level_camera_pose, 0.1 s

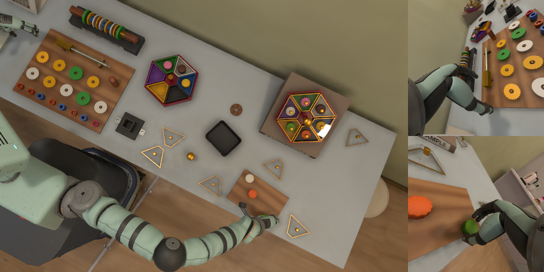R 259 1245 -125, 0 100 0, 100 0 4, 41, tips 13 13 105, 20 66 105, 5 66 105. L -653 1131 568, 0 100 0, -99 0 -10, 68, tips 13 1 104, 20 -79 105, 6 -80 105. Base. Camera 1279, 2 99 16, 100 -2 0
R565811219500600500600500504041t500500500i500500500m500500500 L337783392500600500401500490068t500500500i500500500m500500500 B500500500

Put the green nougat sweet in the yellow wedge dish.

R565812219500600500600500504041 Lt500499500i500501500
